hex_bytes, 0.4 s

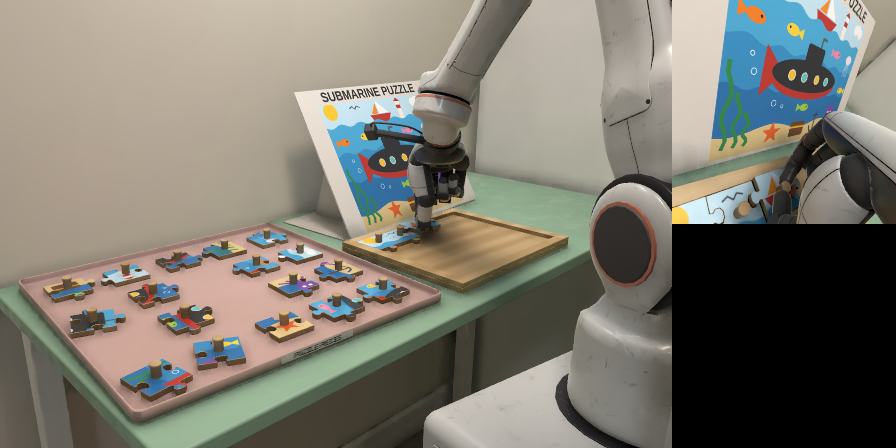R 160 348 1108, 0 100 7, 12 -7 99, 0, tips 25 50 154, 26 79 156, 9 64 89, -14 60 80, -31 59 73. Base. Camera 374, 0 30 95, 100 1 0

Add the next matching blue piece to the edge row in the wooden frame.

7FF7FB82E800800800FEF800800800800800800800800800800800800800800800800800800
